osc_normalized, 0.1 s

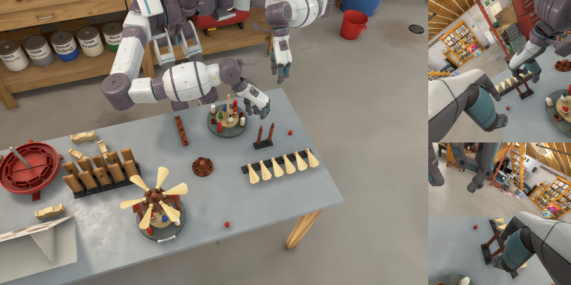R 743 56 184, 3 3 -100, 79 62 4, 18, tips 21 31 154, 23 85 155, 9 54 92. L 656 194 276, 5 -1 -100, -99 13 -5, 22, tips 21 -28 153, 22 -87 154, 9 -54 93. Base. Camera 1475 -479 1299, -50 23 -83, 42 91 0

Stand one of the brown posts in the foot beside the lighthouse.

[0.075, 0.001, 0.000, 0.000, 0.000, 0.000, 0.69, 0.000, 0.000, 0.000, 0.000, 0.000, 0.000, 0.000, 0.000, 0.000, 0.000, 0.000, 0.000, 0.000, 0.000, 0.000, 0.63, 0.000, 0.000, 0.000, 0.000, 0.000, 0.000, 0.000, 0.000, 0.000, 0.000, 0.000, 0.000]
